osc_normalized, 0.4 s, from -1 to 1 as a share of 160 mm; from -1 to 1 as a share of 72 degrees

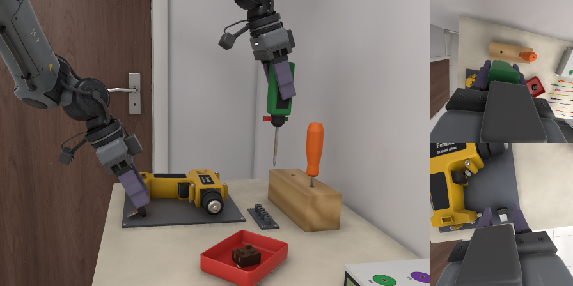R 124 -113 43, 46 0 -89, 0 -100 0, 44. L 415 -78 245, 33 1 -94, 2 -100 0, 46. Base. Camera 126 -878 297, 18 96 -19, 98 -18 2

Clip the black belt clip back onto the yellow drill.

[0.000, 0.000, 0.000, 0.000, 0.000, 0.000, 0.06, 0.234, -0.010, -0.046, -0.002, -0.003, 0.024, 0.22, 0.000, 0.000, 0.000]
